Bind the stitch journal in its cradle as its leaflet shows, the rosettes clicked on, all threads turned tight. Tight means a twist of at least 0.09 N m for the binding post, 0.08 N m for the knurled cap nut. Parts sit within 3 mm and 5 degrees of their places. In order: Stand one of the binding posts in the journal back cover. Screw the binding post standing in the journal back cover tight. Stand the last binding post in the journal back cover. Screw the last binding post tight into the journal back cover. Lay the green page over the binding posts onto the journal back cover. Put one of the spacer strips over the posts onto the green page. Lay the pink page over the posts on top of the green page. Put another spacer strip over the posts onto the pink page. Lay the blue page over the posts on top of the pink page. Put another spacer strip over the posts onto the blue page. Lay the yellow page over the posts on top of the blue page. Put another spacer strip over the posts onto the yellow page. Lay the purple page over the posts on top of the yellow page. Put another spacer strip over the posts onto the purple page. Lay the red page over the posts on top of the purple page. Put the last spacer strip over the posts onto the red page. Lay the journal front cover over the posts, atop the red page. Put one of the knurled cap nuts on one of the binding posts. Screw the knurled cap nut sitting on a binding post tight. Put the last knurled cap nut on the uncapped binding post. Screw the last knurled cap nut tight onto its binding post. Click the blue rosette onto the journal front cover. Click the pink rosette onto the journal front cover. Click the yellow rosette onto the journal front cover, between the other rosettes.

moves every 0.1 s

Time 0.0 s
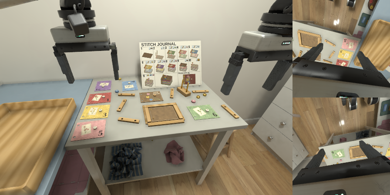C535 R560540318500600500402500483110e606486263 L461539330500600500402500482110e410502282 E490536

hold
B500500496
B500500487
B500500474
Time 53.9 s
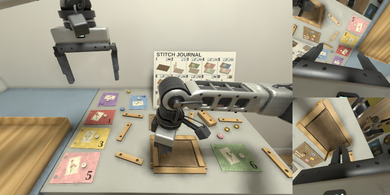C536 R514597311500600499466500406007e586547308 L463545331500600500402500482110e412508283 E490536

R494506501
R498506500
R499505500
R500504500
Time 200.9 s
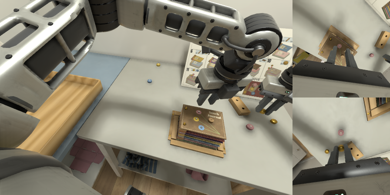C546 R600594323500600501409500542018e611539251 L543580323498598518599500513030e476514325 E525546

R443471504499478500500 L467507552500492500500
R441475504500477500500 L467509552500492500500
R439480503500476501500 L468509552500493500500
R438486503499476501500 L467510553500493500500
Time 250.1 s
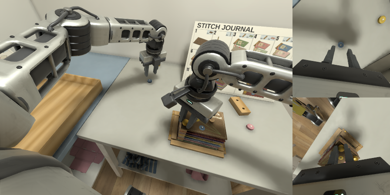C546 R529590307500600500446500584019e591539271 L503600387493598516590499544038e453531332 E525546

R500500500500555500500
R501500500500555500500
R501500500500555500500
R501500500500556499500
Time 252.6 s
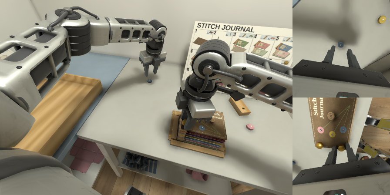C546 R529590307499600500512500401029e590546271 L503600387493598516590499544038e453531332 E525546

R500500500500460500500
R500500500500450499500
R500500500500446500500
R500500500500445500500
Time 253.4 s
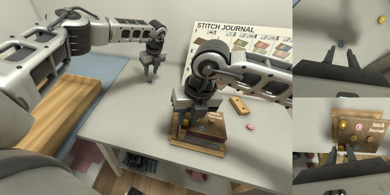C546 R529590307500600500599500511029e591542271 L503600387493598516590499544038e453531332 E525546

R500500500500445500500
R500500500500445500500
R500500500500445500500
R500500500500445500500
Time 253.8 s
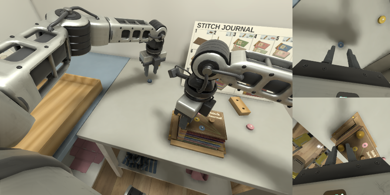C546 R529590307500600500559500581029e591541271 L503600387493598516590499544038e453531332 E525546

R500500500500445500500
R500500500500444500500
R500500500500444500500
R500500500500445500500
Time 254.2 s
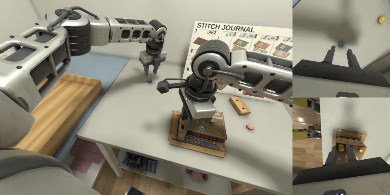C546 R529590307500600501480499598029e591539271 L503600387493598516590499544038e453531332 E525546

R500500500500445500500
R500500500500445500500
R500500500500445500500
R500500500500445500500
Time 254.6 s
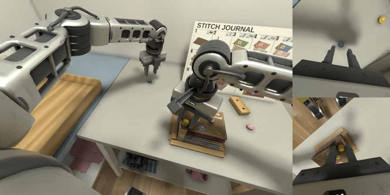C546 R529590307500600501415499552029e591539271 L503600387493598516590499544038e453531332 E525546

R500500500500445499500
R500500500500444499500
R500500500499444500500
R500500500499447500500
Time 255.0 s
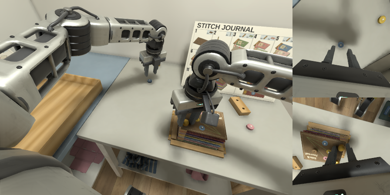C546 R529590307500600500404500472029e591538271 L503600387493598516590499544038e453531332 E525546

R500500500500455500500
R500500500500466500484
R500500500500482500500
R500500500500494500500
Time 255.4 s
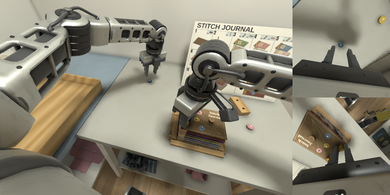C546 R529590307500600500423500436019e591537271 L503600387493598516590499544038e453531332 E525546

hold
R500500500500502500492
R500500500500513500500
R500500500500526500500
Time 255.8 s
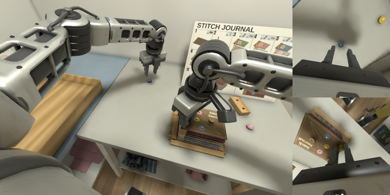C546 R529590307500600500416500446018e591537271 L503600387493598516590499544038e453531332 E525546

R500500500500540500500
R500500500500550500500
R500500500500554500500
R500500500500555500500
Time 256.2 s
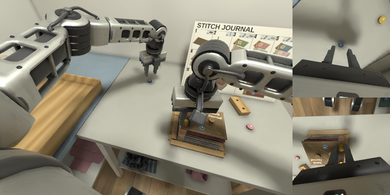C546 R529590307500600500401500517018e591538271 L503600387493598516590499544038e453531332 E525546

R500500500500555500500
R500500500500555500500
R500500500500556500500
R500500500500556500500
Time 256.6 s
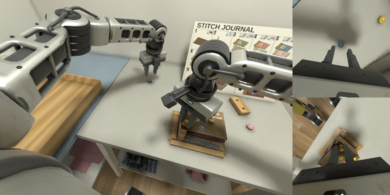C546 R529590307500600500446500584018e591539271 L503600387493598516590499544038e453531332 E525546

R500500500500555500500
R500500500500555500500
R500500500500555500500
R500500500500555500500
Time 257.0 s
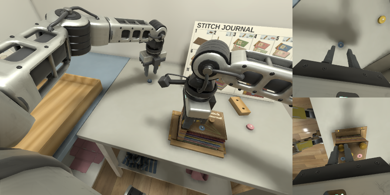C546 R529590307500600500525500597018e591540271 L503600387493598516590499544038e453531332 E525546

R500500500500556500500
R500500500500556499500
R500500500500555499500
R500500500500555500500
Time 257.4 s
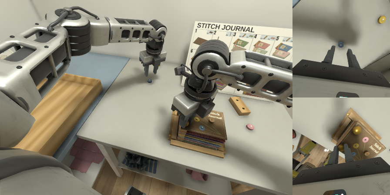C546 R529590307500600500588500547018e591541271 L503600387493598516590499544038e453531332 E525546

R500500500500555500500e500507499
R500500500500555500500
R500500500500556500500
R500499500500556500500
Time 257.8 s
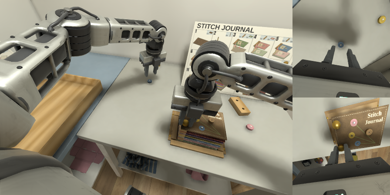C546 R529591307500600500594500466018e591544271 L503600387493598516590499544038e453532332 E525546

R500499500500555500500
R500500500500555499500
R500500500500555499500
R500499500500554500500
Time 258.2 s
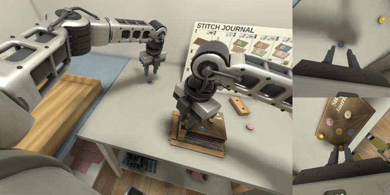C546 R529591307500600500539500408018e590545271 L503600387493598516590499544038e453532332 E525546

R500499500500545500500
R500499500500534500511
R500500500500519500500
R500500500
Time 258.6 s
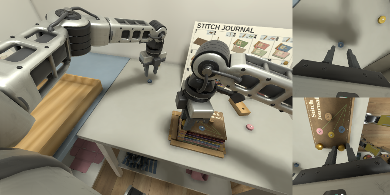C546 R529590307500600500498500400029e590547271 L503600387493598516590499544038e453532332 E525546

hold
hold
hold
R500500500500487500500
R500500500500473500500
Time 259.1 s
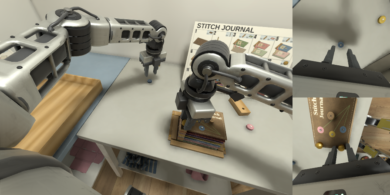C546 R529590307500600500512500401029e590546271 L503600387493598516590499544038e453532332 E525546

R500500500500460500500
R500500500500450500500
R501500500500446500500
R501500500500445500500
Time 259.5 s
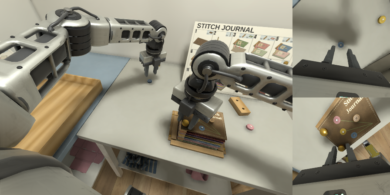C546 R529590307500600500575500434029e590545271 L503600387493598516590499544038e453532332 E525546

R500500500500445500500
R499500500500444500500
R500500500500444500500
R500500500500445500500
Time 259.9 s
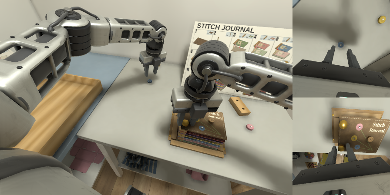C546 R529590307500600500599500511029e591543271 L503600387493598516590499544038e453532332 E525546

R500500500500445500500
R500500500500445500500
R500500500500445500500
R500500500500445500500
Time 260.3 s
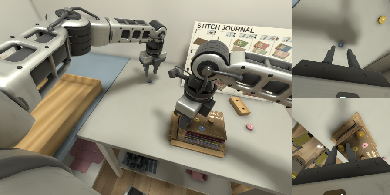C546 R529590307500600500559500581029e591541271 L503600387493598516590499544038e453532332 E525546

R500500500500444500500
R500500500500444500500
R500500500500445500500
R500500500500445500500
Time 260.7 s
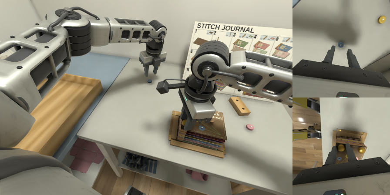C546 R529590307500600500480500598029e591540271 L503600387493598516590499544038e453532332 E525546

R500500500500445500500
R500500500500445500500
R500500500500445500500
R500500500500445500500
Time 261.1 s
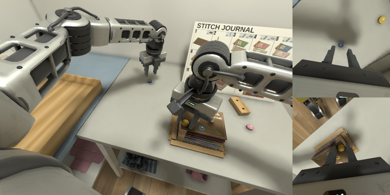C546 R529590307500600501415499552029e591539271 L503600387493598516590499544038e453532332 E525546

R500500500500445500500
R500500500500444500500
R500500500500444499500
R500500500500447499500
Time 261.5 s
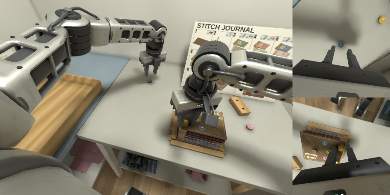C546 R529590307500600501404500472029e591538271 L503600387493598516590499544038e453532332 E525546

R500499500500455500500
R500500500500466500484
R501500500500482500500
R500500500500494500500
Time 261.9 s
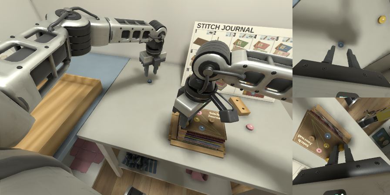C546 R529590307499600500423500436019e592537271 L503600387493598516590499544038e453532332 E525546

hold
R500500500500502500500
R500500500500513500491
R500500500500526500500
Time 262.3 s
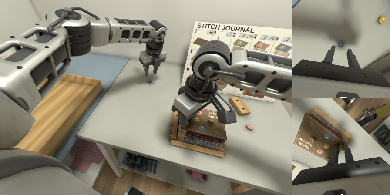C546 R529590307499600500416500446019e592537271 L503600387493598516590499544038e453532332 E525546

R500500500500540500500
R500500500500550500500
R500500500500554500500
R500500500500555500500
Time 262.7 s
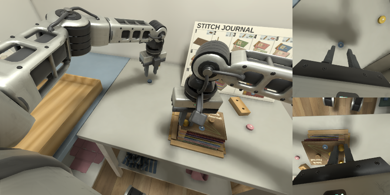C546 R529590307500600501401500517019e591538271 L503600387493598516590499544038e453532332 E525546

R500500500500555500500
R500500500500555500500
R500500500500556500500
R500500500500556500500
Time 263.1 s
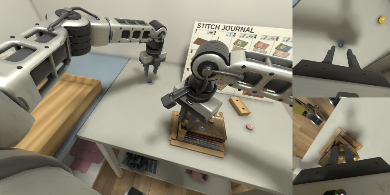C546 R529590307500600500446500584019e591539271 L503600387493598516590499544038e453532332 E525546

R500500500500555500500
R500500500500555500500
R500500500500555500500
R500500500501555500500
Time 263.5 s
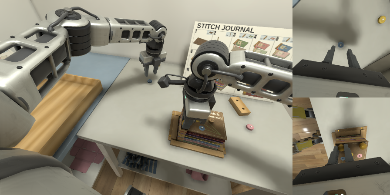C546 R529590307500600500525500597019e591540271 L503600387493598516590499544038e453532332 E525546

R500500500501556500500
R500500500500556500500
R500500500500555500500
R500500500501555500500
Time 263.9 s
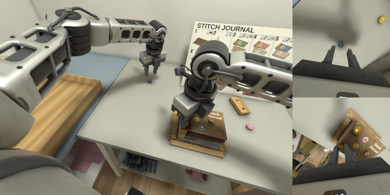C546 R529590307500600500588500547019e591541271 L503600387493598516590499544038e453532332 E525546

R500500500501555500500
R500500500500556500500
R500500500500556500500
R500500500500555500500
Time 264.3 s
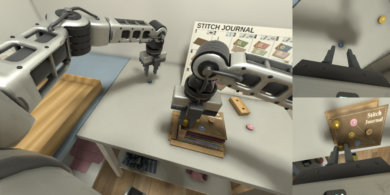C546 R529590307500600500594500466019e591543271 L503600387493598516590499544038e453532332 E525546

R500500500500555500500
R500500500500555500500
R500500500500555500500
R500500500500554500500
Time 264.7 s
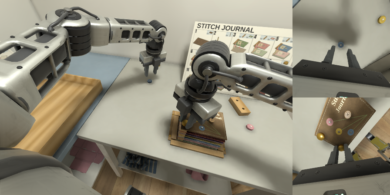C546 R529591307500600500539500408019e591545271 L503600387493598516590499544038e453532332 E525546

R500499500500545500500
R500499500500534500510
R500499500500519500500
R500500500
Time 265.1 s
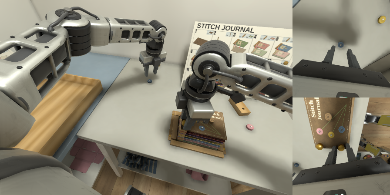C546 R529590307500600500498500400029e590546271 L503600387493598516590499544038e453532332 E525546

hold
hold
hold
R500500500500487500500
R500500500500473500500
